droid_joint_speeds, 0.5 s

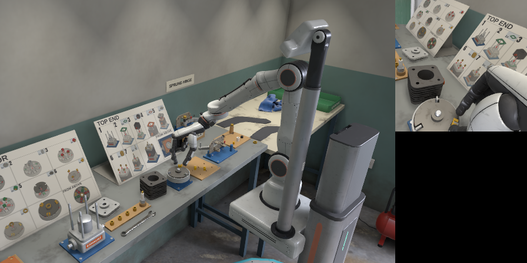R joints -4 -1 132 -104 -49 114, 476 202 89, -15 29 -95, 75 65 8, 10, tips 22 44 176, 22 87 178, 9 63 90, -14 60 80, -32 59 72. Torso joints 462. Base. Camera -522 1084 875, 64 -63 -43, -68 -73 5

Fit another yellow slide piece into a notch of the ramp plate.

[0.12, 0.09, -0.16, -0.03, -0.48, -0.76, 0.93, 0.000, 0.000, 0.000, 0.000, 0.000, 0.000, 0.000, 0.000, 0.018, 0.001, -0.005, 0.015, 0.002, -0.004, 0.015, 0.000, 0.000, 0.000, 0.000]
